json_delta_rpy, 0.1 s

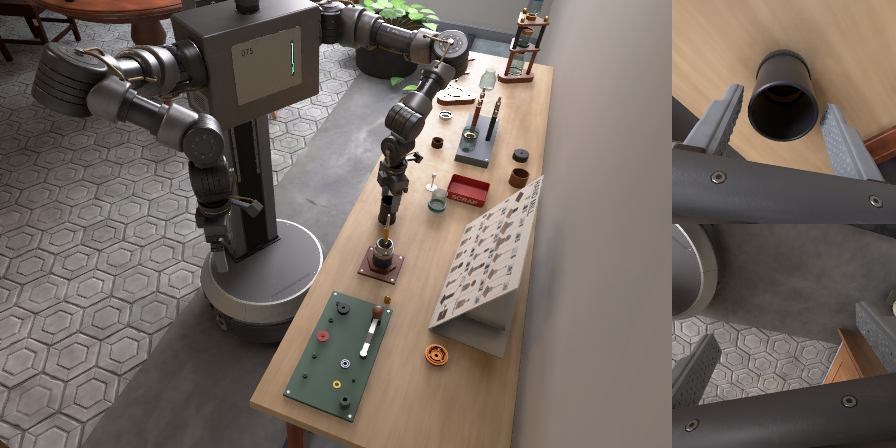R 458 -358 961, 0 0 -100, 83 -56 0, 110. L 461 193 800, 0 0 -100, 94 -35 0, 64. Base. Camera 1163 -645 1764, -53 47 -70, 64 77 3

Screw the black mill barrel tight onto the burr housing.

{"left": {"position": {"x": 0.7, "y": -0.6, "z": -2.6}}}
